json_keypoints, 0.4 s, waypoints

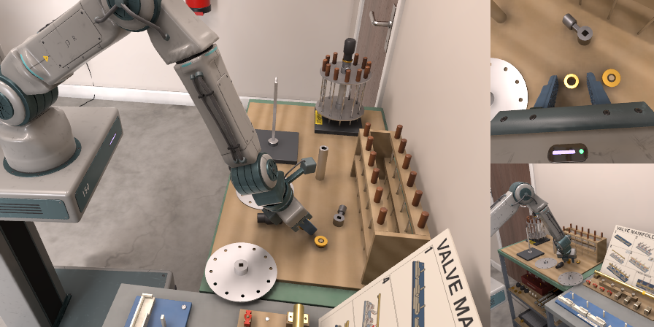R 653 -86 30, 50 29 -82, 50 -87 0, 44. Camera 554 -733 691, -4 79 -61, 100 5 0
{"arm": {"points": [593.7, -120.2, 128.1, 637.0, -57.7, 29.8, 669.2, -113.6, 29.6]}}

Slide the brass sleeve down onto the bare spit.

{"arm": {"points": [593.3, -119.1, 128.0, 646.6, -74.0, 29.7, 658.8, -95.1, 29.6]}}
